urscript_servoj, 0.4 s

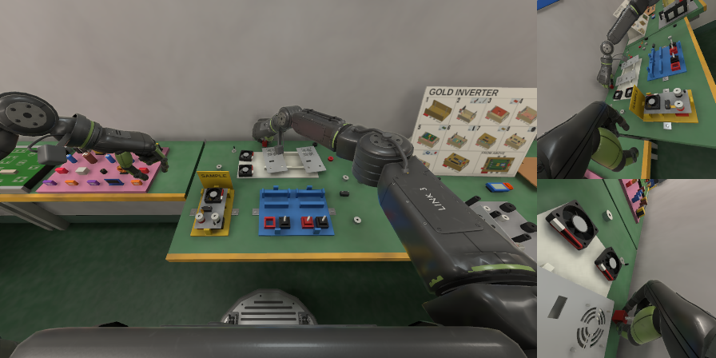R joints 83 4 -99 39 104 -33 -59, 707 17 19, 49 -11 -87, 22 98 0, 6, tips 15 31 125, 15 61 126, 7 44 70, -10 40 61, -21 40 56. L joints 81 80 -71 112 108 -67 -25, 417 303 147, 0 0 -100, -58 82 0, 19, tips 15 -23 124, 15 -71 126, 7 -44 74, -10 -40 66, -21 -39 60. Torso joints 339. Base. Head 0 50. Camera 100 2 499, 64 0 -77, 0 -100 0
servoj([1.4543, 0.0670, -1.7279, 0.6861, 1.8190, -0.5786, -1.0261]) # right
rq_move(238) # right
set_thumb([0.015, 0.031, 0.125]) # right
set_index([0.015, 0.061, 0.126]) # right
set_middle([0.007, 0.044, 0.070]) # right
set_ring([-0.010, 0.040, 0.061]) # right
set_little([-0.021, 0.040, 0.056]) # right
servoj([1.4219, 1.4045, -1.2329, 1.9531, 1.8817, -1.1631, -0.4346]) # left
rq_move(203) # left
set_thumb([0.015, -0.023, 0.124]) # left
set_index([0.015, -0.071, 0.126]) # left
set_middle([0.007, -0.044, 0.074]) # left
set_ring([-0.010, -0.040, 0.066]) # left
set_little([-0.021, -0.039, 0.060]) # left
set_torso([0.339])
set_base([0.000, 0.000, 0.0000])
set_head([-0.0015, 0.8724])

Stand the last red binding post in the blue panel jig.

servoj([1.4954, 0.0952, -1.7528, 0.7586, 1.7867, -0.5820, -0.9385]) # right
rq_move(255) # right
set_thumb([0.016, 0.041, 0.122]) # right
set_index([0.017, 0.051, 0.123]) # right
set_middle([0.007, 0.044, 0.067]) # right
set_ring([-0.010, 0.041, 0.059]) # right
set_little([-0.021, 0.040, 0.054]) # right
servoj([1.4220, 1.4052, -1.2328, 1.9541, 1.8816, -1.1629, -0.4342]) # left
set_thumb([0.015, -0.022, 0.125]) # left
set_little([-0.022, -0.039, 0.059]) # left
set_base([0.000, 0.000, 0.0003])
